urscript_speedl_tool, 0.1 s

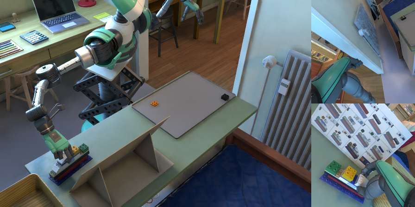R -364 1026 878, 0 100 -2, 78 -2 -62, 25, tips 15 25 124, 23 65 125, 8 65 125, -10 43 56, -22 42 51. L 245 905 1932, 0 100 0, -92 0 38, 96, tips 15 12 123, 21 -106 124, 4 -106 125, -13 -107 122, -28 -104 102. Base. Camera 1115, 1 64 77, 100 -1 0

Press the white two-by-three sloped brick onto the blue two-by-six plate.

speedl(in_tool([0.003, -0.005, 0.027, 0.06, 0.02, 0.00]), a=5) # right
rq_move(228) # right
set_thumb([0.000, 0.000, 0.000]) # right
set_index([0.000, 0.000, 0.000]) # right
set_middle([0.000, 0.000, 0.000]) # right
set_ring([0.000, 0.000, 0.000]) # right
set_little([0.000, 0.000, 0.000]) # right
speedl(in_tool([0.000, 0.000, 0.000, 0.00, 0.00, 0.00]), a=5) # left
rq_move(0) # left
set_thumb([0.000, 0.000, 0.000]) # left
set_index([0.000, 0.000, 0.000]) # left
set_middle([0.000, 0.000, 0.000]) # left
set_ring([0.000, 0.000, 0.000]) # left
set_little([0.000, 0.000, 0.000]) # left
set_base([0.000, 0.000, 0.00])
